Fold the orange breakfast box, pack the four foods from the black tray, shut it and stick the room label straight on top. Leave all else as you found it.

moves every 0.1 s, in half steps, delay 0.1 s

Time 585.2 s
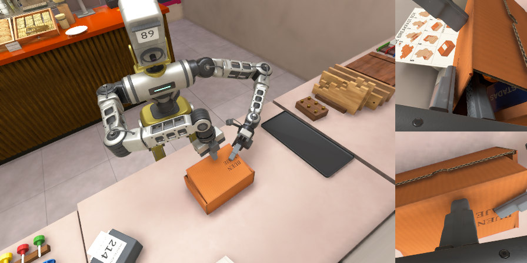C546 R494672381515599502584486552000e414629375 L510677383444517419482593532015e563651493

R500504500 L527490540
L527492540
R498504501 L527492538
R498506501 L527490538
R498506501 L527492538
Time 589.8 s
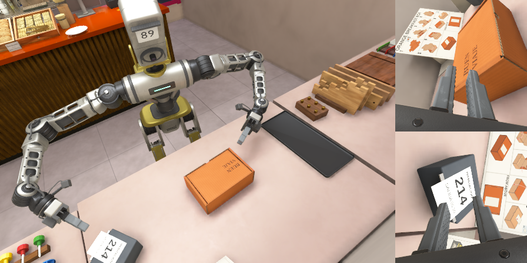C546 R380671318574557466552418476030e323636407 L522674399444517419482593532015e557646513

R502502499
hold
hold
R500500500
R503510497
R508530488
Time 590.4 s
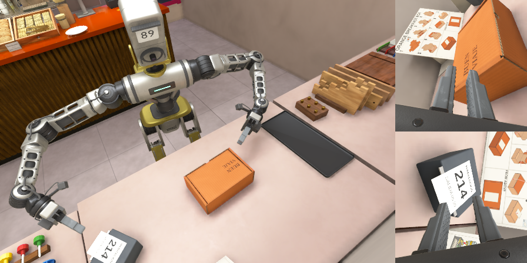C546 R380672318574557465552418476030e323636407 L522674399444517419482593532015e557646513

R510548484
R512550483e515518480
R517542484e515514480
R524532485
R527524487
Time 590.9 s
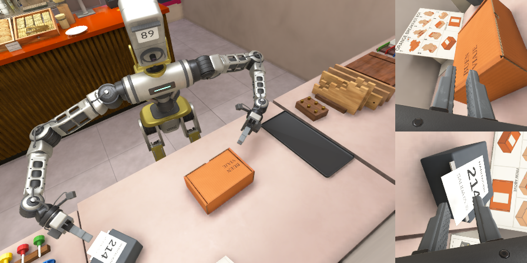C546 R384683313575557466552418476030e327641402 L522674399444517419481593532015e557646513

R524518489
R518508492
R505488497
R496480502
hold
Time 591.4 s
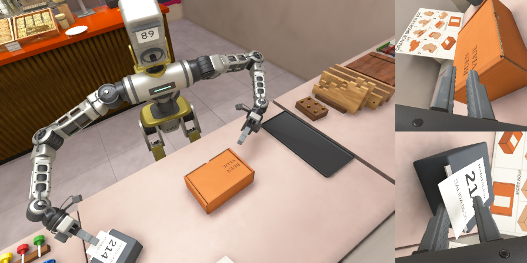C546 R387683312574557466552418476030e329642400 L522674399444517419482593532015e557646513

hold
hold
R500498500500500500470
hold
hold
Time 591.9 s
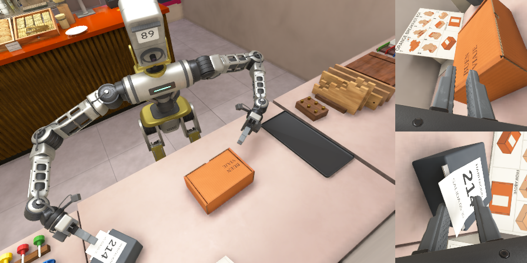C546 R387683312574557466552418476000e328642400 L522674399444517419482593532015e557646513

hold
hold
hold
R505478497
R509452496
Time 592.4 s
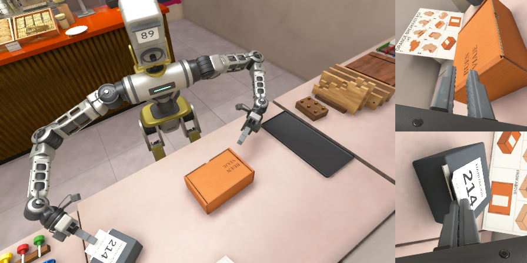C546 R387681312574558466552418476000e328641400 L522674399444517419482593532015e557646513

R511426495
R513414500 L499500498502502499500
R536422516500504500500 L501500493507506492500
R563446532500510500500 L502500486512512483497e523456465
R582474544500514500500 L502502481516516477500e529434449
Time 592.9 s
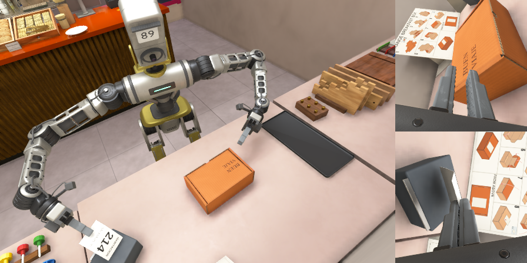C546 R396663315573558463551418474000e327636401 L522674397441524423489592537012e560641509

R589490549500514500500 L504502480518518476500e531402433
R590498551500514500500 L506502480520518476500e523390421
R591498550499514498500 L504502480520520476500e511406424
R592500552501514497500 L502502481520520476500e503426430
R592500552502514499500 L504500480520518476497e497438435
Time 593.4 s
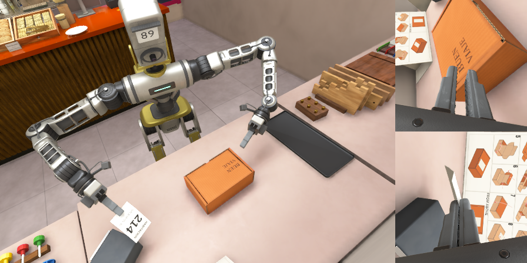C546 R420661328568557454548418468000e328636400 L523674392437550440517584552012e565617491

R591498550502514499500 L506498480519518474500e493444437
R590500551500516500500 L507500481519520474500e489450437
R590500551500516500500 L509500481520520476500e482448433
R591498549500516500500 L510500482520518476500e478450433
R591496549499516498500 L509500481520518476500
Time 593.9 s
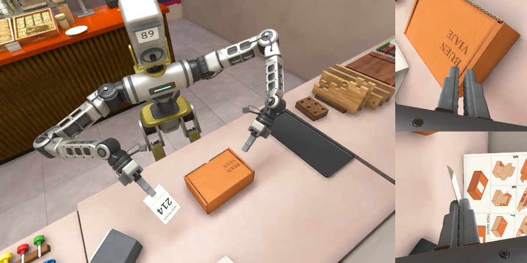C546 R445661342560558445543418462000e342641387 L525674387443573462545566561008e561603473

R590498551499514498500 L510500482519518474500
R590500551502514499500 L510498482519520474503e469468437
R589498549500516500500 L510496482520520476492e472482440
R591498550500516500500 L510498482520518476500e473490442
R590500551500514500500 L510498482519518474500e474494444
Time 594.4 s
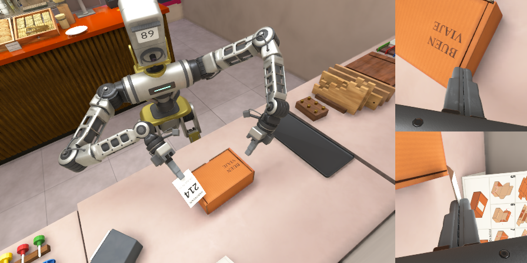C546 R471660357552557436536418456000e372647373 L527674382460591488570539560000e553596456

R590498551500514500500 L510498482518518476500e473498446
R587498550500514500500e625482495 L510496482517516479500e475504450
R576500546500512500500e607458499 L509496485513514481500e481508458
R561498536500510500500e583450504 L506496489510512484500e486510469
R534500522e546468505 L504498494507506490500e493508481
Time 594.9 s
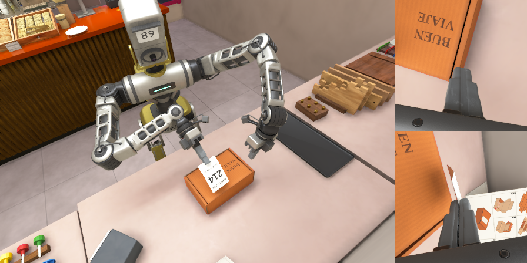C546 R490660368545557431531418452000e402640372 L529673378475597504582519554000e548597444

R512500508 L502500499503502497500
hold
hold
hold
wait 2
L507496501
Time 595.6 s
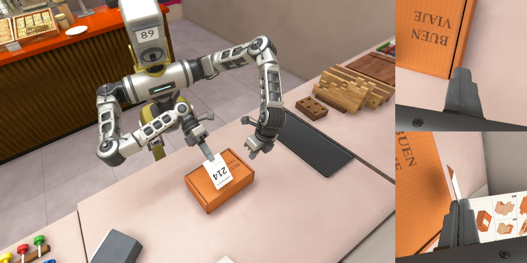C546 R491660369544557431531418452000e404639372 L530673378477597505583517553000e548597444

L515492504499498498500
L527486510498494496500
L537480514497492495500
L549474519497490493500e508482532
L556470525496490491500e507478539
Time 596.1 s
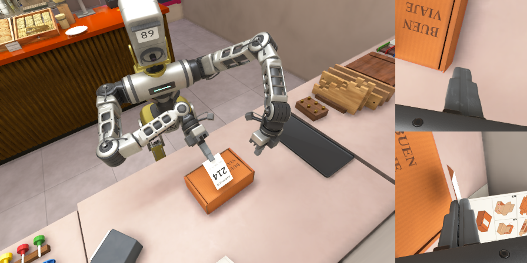C546 R491660369544557431531418452000e404639372 L538669381480598502581515557000e549595449

R500500500 L563466532496488491500e510478546
L569464539496484491500e514482553
L572462546496482491500e514484560
L573462552497482493500e513486567
L571464560496482495500e513490571
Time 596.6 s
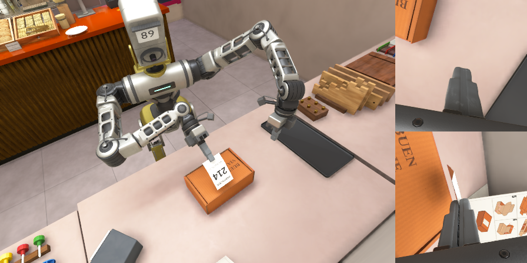C546 R491660369544557431531418452000e404639372 L556659392488599496573512568000e553590464

L568470566494480496500e514498577
L563476570495480498500e513506580
L555482572496480500500e512512578
L546492571495482503500e512520578
L538500568494484505500
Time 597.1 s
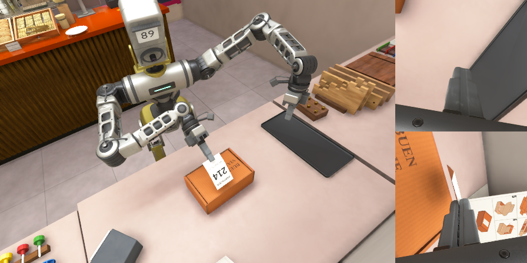C546 R491660369544557431531418452000e404639372 L572653410490599488559516579000e557592486

L527510563494486507500
L516518554495488509500
L505526544494492511500
L495530531492496512500
L482534519492500512500e511560533
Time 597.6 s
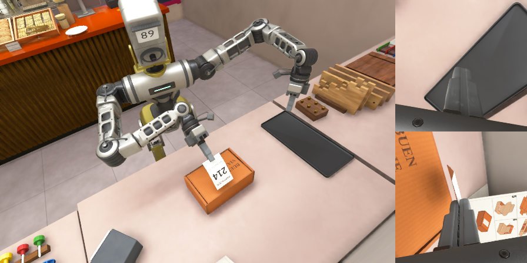C546 R491660369544557431531418452000e404639372 L575658424482596480550526583000e560605502

L473534508492504512500e513570523
L467532495492506512500e512570512
L460530485494510511500e512566501
L454526477493512510500e512562492
L451520470493514508500
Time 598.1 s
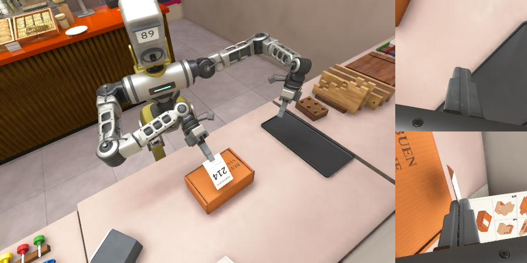C546 R491660369544557431531418452000e404639372 L566666422471592475552537577000e563623505

L449514466494518505500
Re502500499 L448510464495518503500e509548467
L448504463495518503500e510536465
L449498462494518501500e507528464
L450496464493520499500e506526460
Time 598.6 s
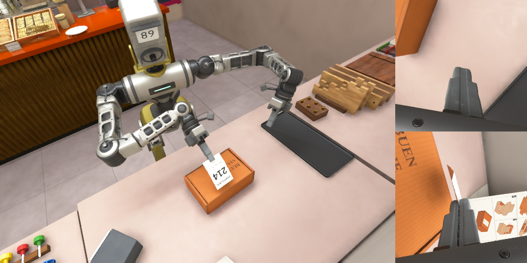C546 R491660369544557431531418452000e404639372 L552669412464590476563543565000e565635496

L454494468494518496500e505518463
L461492472494516496500e503514463
L464490475496514495500e503508468
L470490478496512495500e502504471
L475492483497510497500e501504473
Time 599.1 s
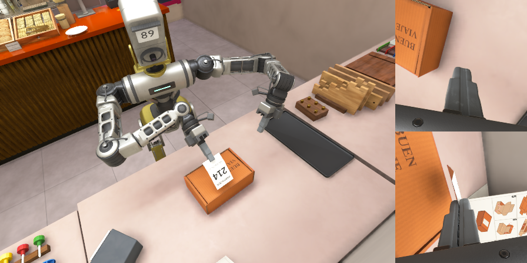C546 R491660369544557431531418452000e404639372 L542666405464590477573543553000e566638486

L479494488498508496500e501502478
L485496491498506496500e501496488
L490496493e500498491
hold
hold
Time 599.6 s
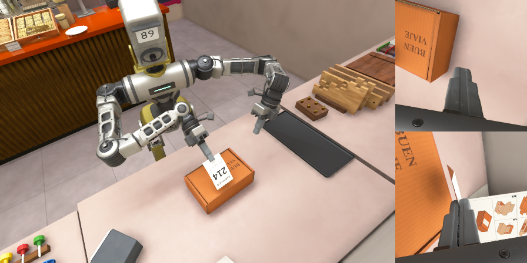C546 R491660369544557431531418452000e404639372 L538665402465591477576542549000e566638483

hold
hold
R501522502e500498500 L483510473507502497500
R500544504e500494500 L464518442515504493500
R493548510e495500498 L451524421518504492500
R488538517 L447524419520504491500
